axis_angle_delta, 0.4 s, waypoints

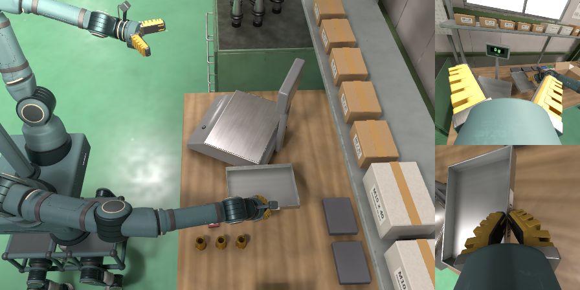R 846 -164 118, 55 39 -74, 24 -92 -31, 2. L 517 234 513, 95 -31 -7, -31 -95 -3, 87. Camera 688 -749 1271, 1 60 -80, 100 -2 -1

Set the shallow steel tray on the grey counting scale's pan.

right position: -5.4 5.1 4.6; rotation: 0.14 -0.02 -0.99 5.8; gripper: 0.0
left position: 0.0 0.0 0.0; gripper: 8.7
